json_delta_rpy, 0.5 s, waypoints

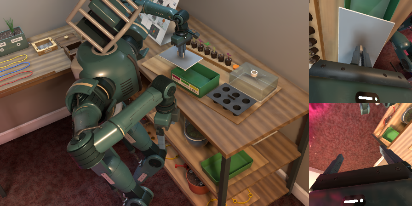R 344 -234 300, 0 0 -100, 0 100 0, 110. L 217 450 155, 0 0 -100, -48 -88 0, 7. Base. Camera 617 -1012 1191, -27 69 -67, 95 31 -7

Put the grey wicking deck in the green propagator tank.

{"right": {"position": {"x": 0.2, "y": -0.1, "z": 0.2}}, "left": {"position": {"x": 86.3, "y": -53.0, "z": -27.2}, "rotation": {"roll": 0.0, "pitch": -0.4, "yaw": -0.9}, "grip": 0.04}, "base": {"forward": -0.1, "left": 0.0, "turn_left": 0.0}}
